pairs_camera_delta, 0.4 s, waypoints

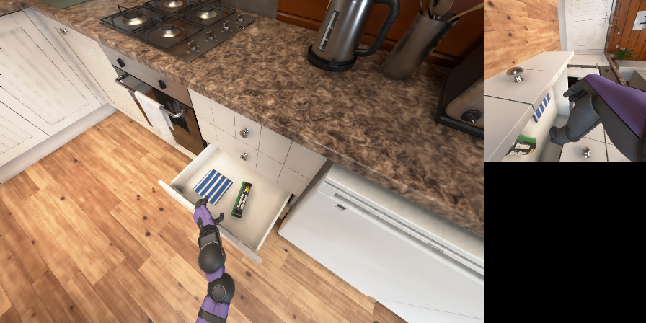R -120 196 719, 34 -19 92, -86 -45 22, 66, tips 16 7 122, 21 88 123, 4 88 122, -12 88 119, -28 89 104. Base. Head 36 58. Camera 880, 0 -53 -85

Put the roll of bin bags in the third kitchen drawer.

position x=-33 y=+80 z=-40 rotation rx=+1.1 ry=+2.2 rz=+2.3 grip=-1 thumb thumb_x=+0 thumb_y=+0 thumb_z=+0 index index_x=+0 index_y=+1 index_z=-1 middle middle_x=+0 middle_y=+0 middle_z=+0 ring ring_x=+0 ring_y=+0 ring_z=+0 little little_x=+0 little_y=+0 little_z=+0 | base forward=+0 left=+0 turn_left=+0.0
